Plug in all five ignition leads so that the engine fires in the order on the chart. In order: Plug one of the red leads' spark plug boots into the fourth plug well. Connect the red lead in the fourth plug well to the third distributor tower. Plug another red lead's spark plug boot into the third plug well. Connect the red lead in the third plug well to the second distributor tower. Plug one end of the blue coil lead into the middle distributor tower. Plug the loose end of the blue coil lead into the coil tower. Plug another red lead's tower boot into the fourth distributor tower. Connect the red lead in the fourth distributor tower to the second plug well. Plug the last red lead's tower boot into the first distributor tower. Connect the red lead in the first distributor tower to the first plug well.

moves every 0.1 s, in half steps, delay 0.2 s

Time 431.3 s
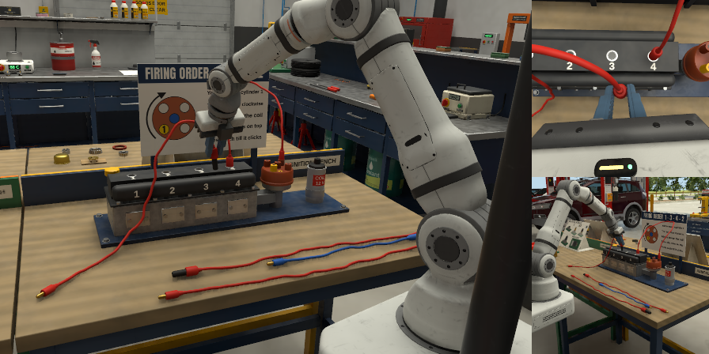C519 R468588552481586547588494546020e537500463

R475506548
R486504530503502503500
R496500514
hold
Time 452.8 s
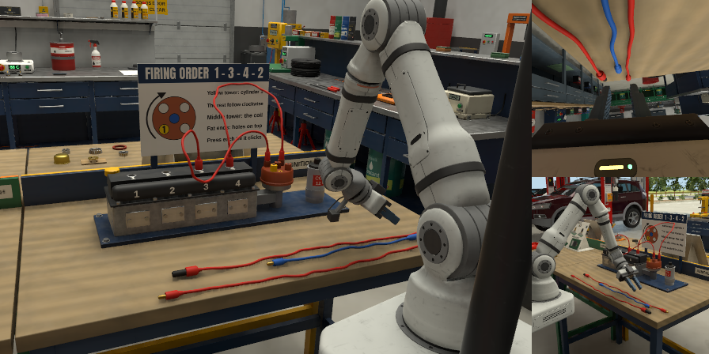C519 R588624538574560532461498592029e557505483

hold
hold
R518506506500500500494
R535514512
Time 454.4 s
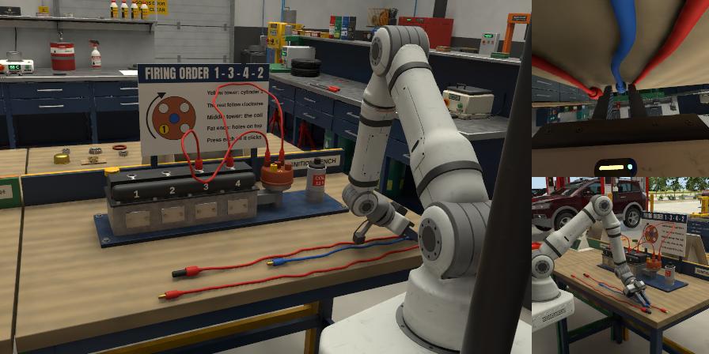C519 R606639544575557534459499591022e565517497

R495478497
R474462488
R449454475
R434456470
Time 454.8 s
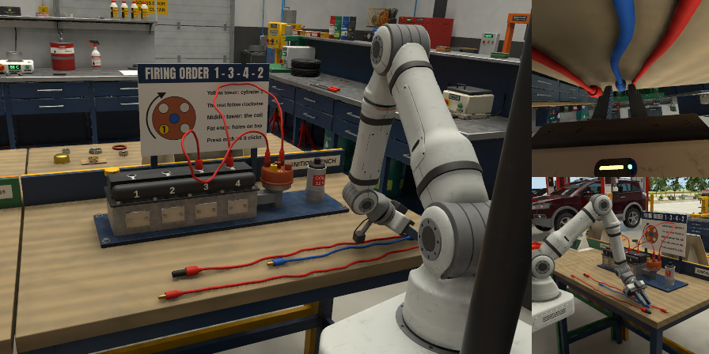C519 R605637544575557533459500591023e565516496

R434462470
R448472476
R463480482
R482490492
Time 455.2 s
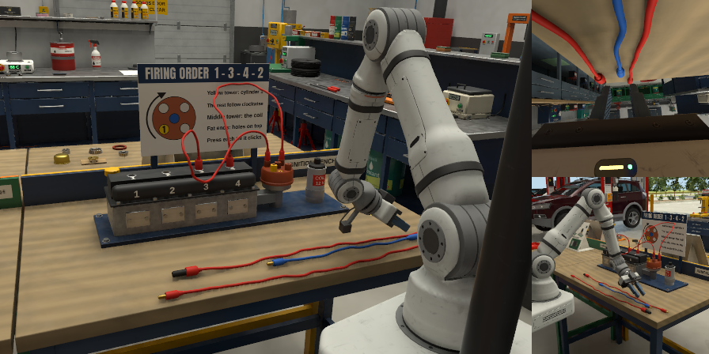C519 R593628539575557533459500591028e558508487

hold
hold
hold
hold
R515508505500500500495
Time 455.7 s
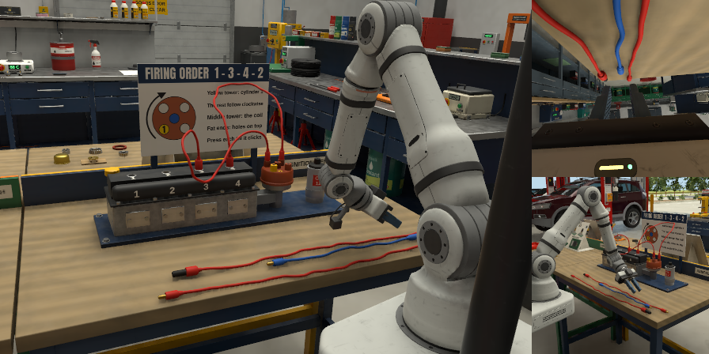C519 R588626537575558533459500591028e556506484

R533516514
R555528524
R563536530
R562544529
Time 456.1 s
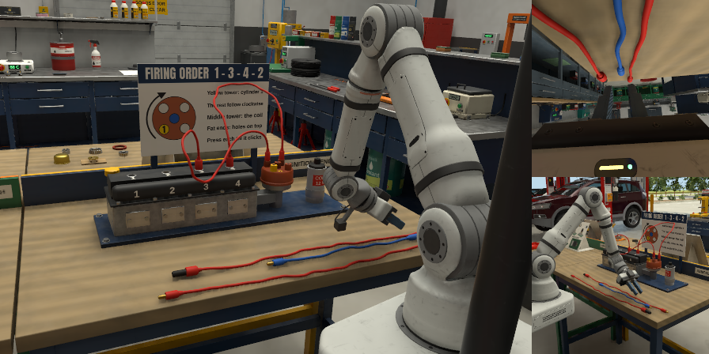C519 R592627538575557533459500591023e557508486

R549546523
R530540514
R512530505
R503516500
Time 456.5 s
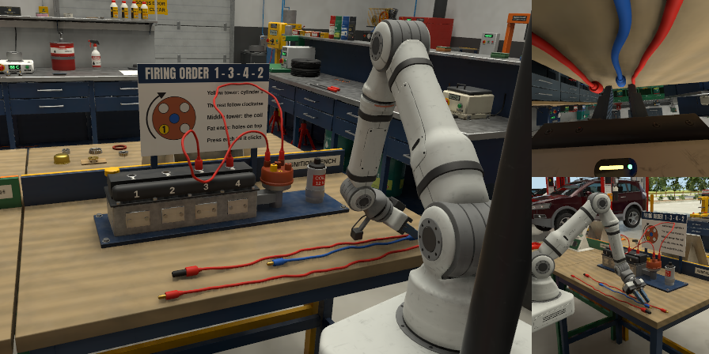C519 R605637544575558533460501591023e564514494

hold
R500510500498500501500
hold
hold
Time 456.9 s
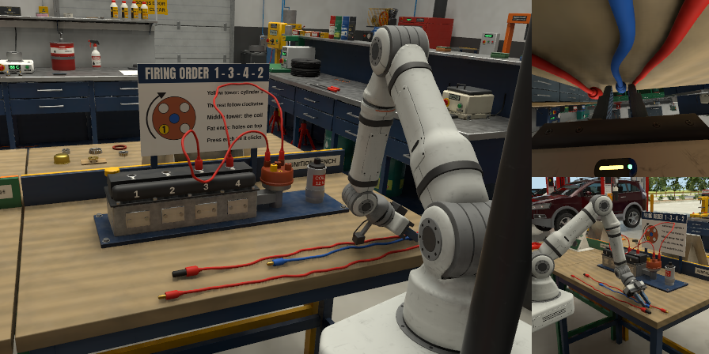C519 R605639544575557534459499591022e565517497

R500510500496500501478
hold
R502510499
hold
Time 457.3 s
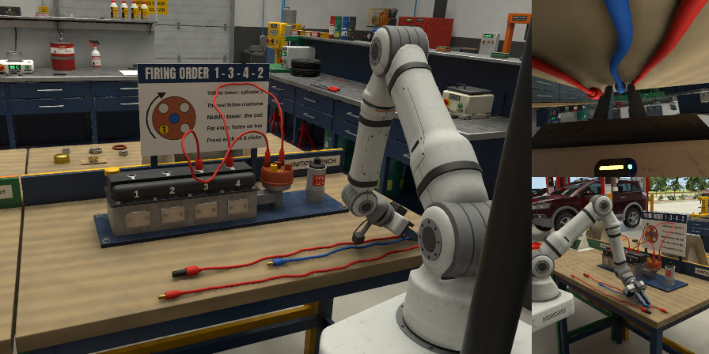C519 R605639545575556534460498591016e565517497

R503508495
R503492495497502505500
R502472493499506508500
R495440494502510514500
R485420492506516519500
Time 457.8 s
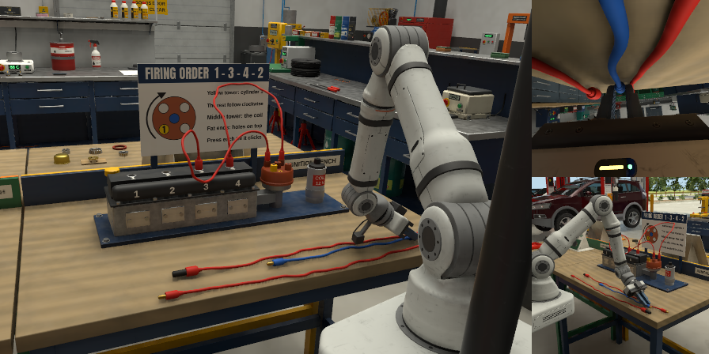C519 R605639545575557534459498591015e565516496

R467422483508520525500
R451438474509522529500
R436456468511522531500
R430468465511524531500
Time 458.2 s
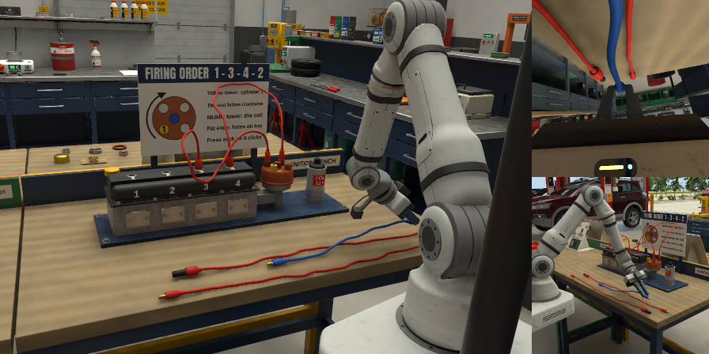C519 R602625543570566529470490595015e568504484

R427474465511524531500
R426476466509524529500
R426476466509524532500
R424476468509524532500
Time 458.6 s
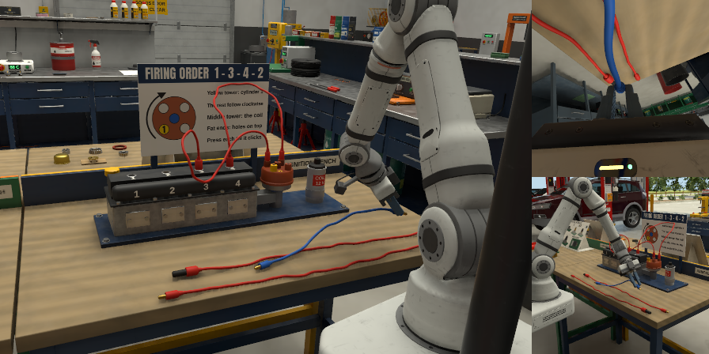C519 R588617536559577525489477597015e566495471

R427474473511522531500
R429474482511522531500
R431476491509524532500
R433476499509524532500
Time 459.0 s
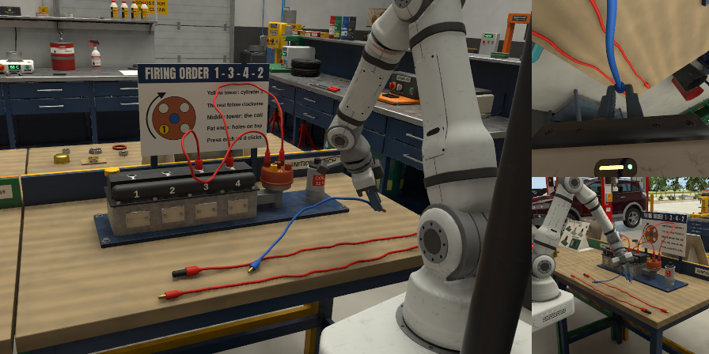C519 R575612531547585523508470595014e565490461

R434476509511524531500
R436476518511524531500
R438476527511522531500
R441476535511522531500
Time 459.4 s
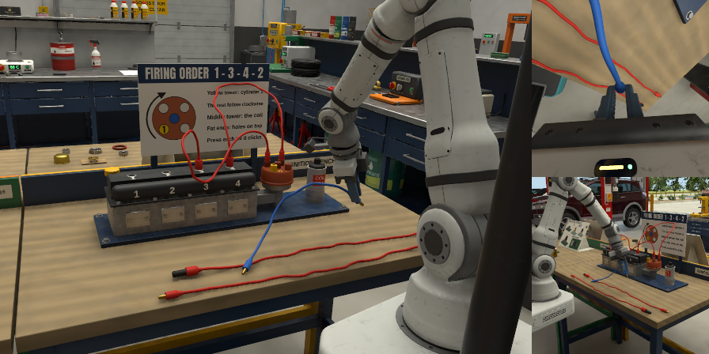C519 R561607530532592523529467590014e565488455

R443476541511522531500
R445478550509522532500
R448478559511522531500
R448476566511524531500
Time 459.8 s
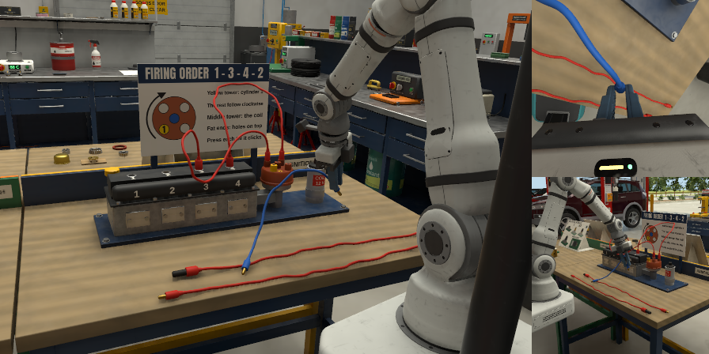C519 R547602538514595528553469579014e565487455

R448476569511524531500
R448476569511522531500
R450476567511522531500
R450476570512522532500
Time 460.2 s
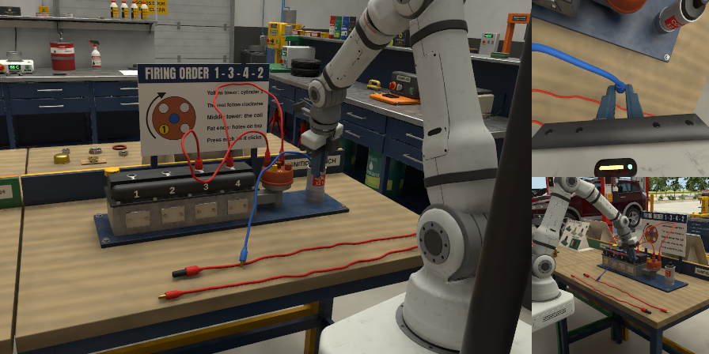C519 R537597551499594534571477567014e564489459

R448478574511524531500
R446482581511522528500
R447490583510518523500
R452498582507514520500
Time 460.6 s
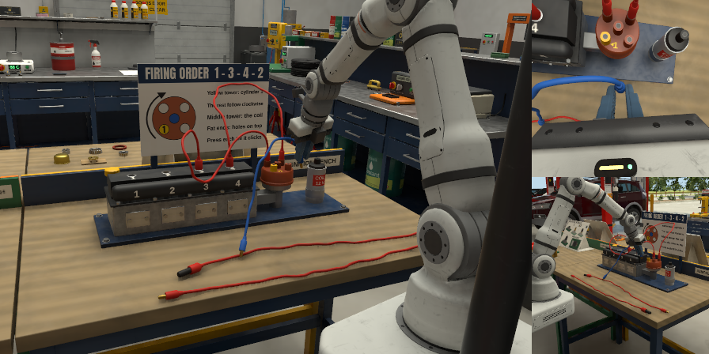C519 R527592566486590542584489553014e562493466

R459504575506510516500
R467508566505506512500
R475508545502504506500
R485504526
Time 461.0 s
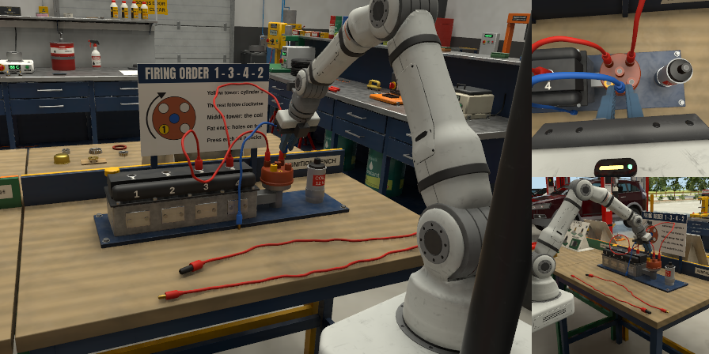C519 R518591581479585548590498543014e558500476

R494500511
R500498503501500502500
hold
hold
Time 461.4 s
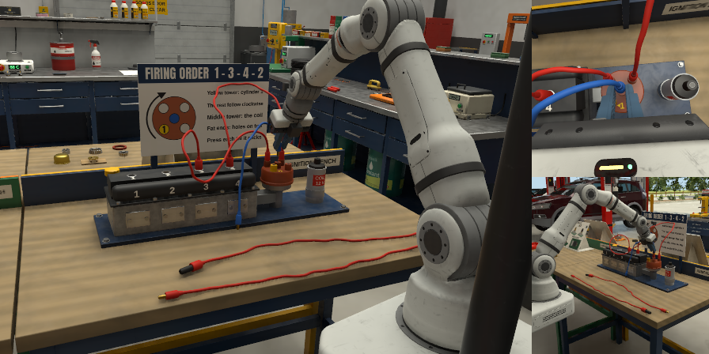C519 R514592589477583550591500541014e556504481

hold
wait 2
R499510498502500499500
R499520498503500500500
R500526500503500500500
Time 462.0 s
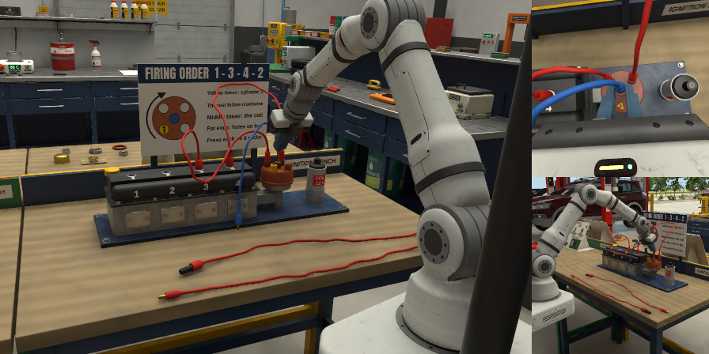C519 R514592589477583551591501541014e556504481

R501522502
R500520500
R500516500
hold
